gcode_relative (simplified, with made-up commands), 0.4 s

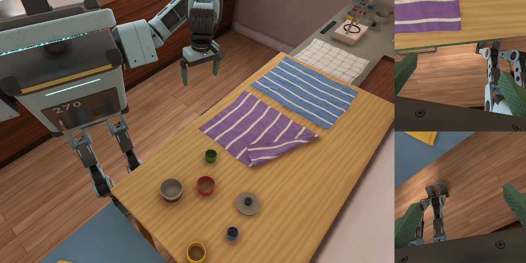R 437 -346 1132, 0 0 -100, 0 -100 0, 110. L 268 404 1148, 0 0 -100, 0 -100 0, 110. Base. Camera 907 46 1745, -55 30 -78, 47 88 1

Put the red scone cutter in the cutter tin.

M100 (base) 11.3 51.0 3.1
